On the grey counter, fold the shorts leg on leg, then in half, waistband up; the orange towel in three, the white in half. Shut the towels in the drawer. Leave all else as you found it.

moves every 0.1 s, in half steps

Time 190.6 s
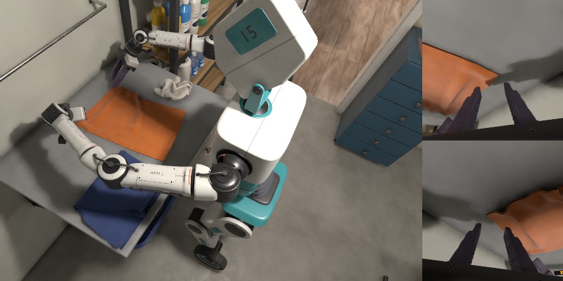C556 R419748484448581473539494408048e529691492 L393748431489581558404506474049e457690343

R500512500498500499500 L500512500501500498500
R500512500 L500512500
R500510500498500499500 L500512500500500497500
R500510500 L500510500
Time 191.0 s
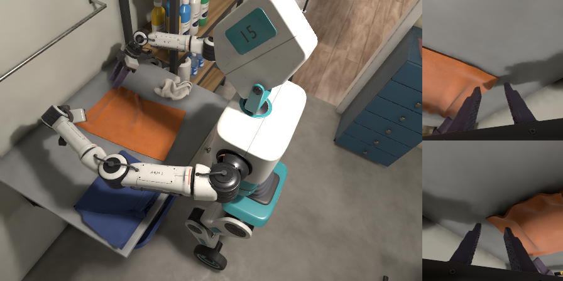C556 R419750484448581472539493408048e528692491 L393750431491581558404508474049e458691344

R500512500497500500500 L500510500501500498500
R500512500 L500510500501500498500
R500510500498500499500 L500512500
R500510500 L500512500500500497500
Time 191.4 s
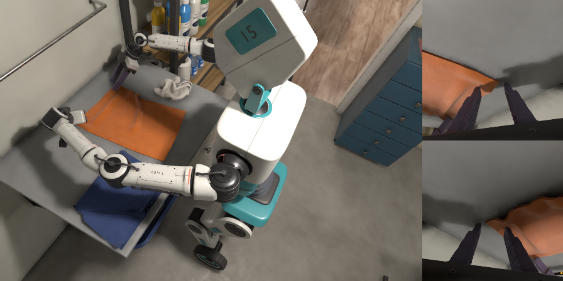C556 R419752484449581471539491408048e527693490 L393753431492580559404509474049e458692345

R498510499498500499500 L500510500
R499508502 L500506500
R500504500 L498504499
hold
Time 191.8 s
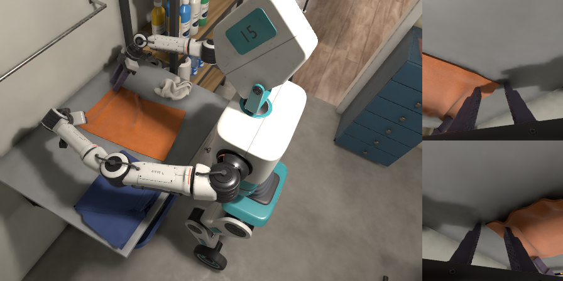C556 R419754484449581470539491408048e527694489 L393754431492580559404510474048e458693347

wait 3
L499504502
R498504499
hold
R498504499500500500494 L499506502501500498494
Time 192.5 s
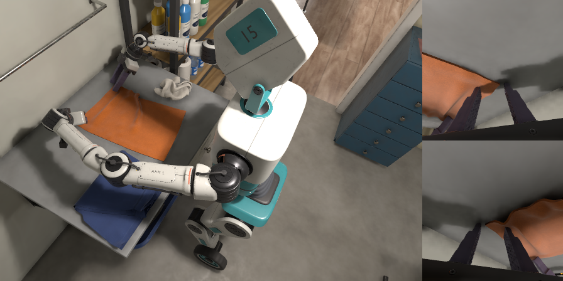C556 R419754484449581471539491408048e526694488 L393754431492581559404509474048e458693347

hold
L499506504500500500500
R497506498
hold
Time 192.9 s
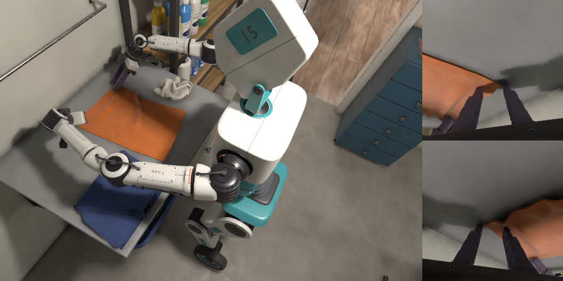C556 R419754484449581471538491408042e527694489 L393754431492580559404509474042e458693347

L500506503
R498504499498498499494 L500506503501500498494
R498504496 L502508504
R499504494500500500495 L506506505500500500494
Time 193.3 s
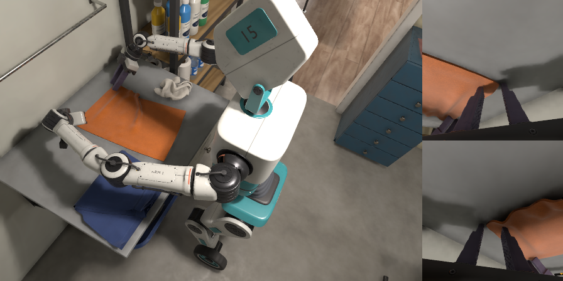C556 R419754484449581470539491408036e526694488 L393754431492580559404510474036e458693346

R500506493
R501504496500500500494 L509506504500502497495
R502504494 L509506504500502497500
R501506496500500500495 L506506505500500500494
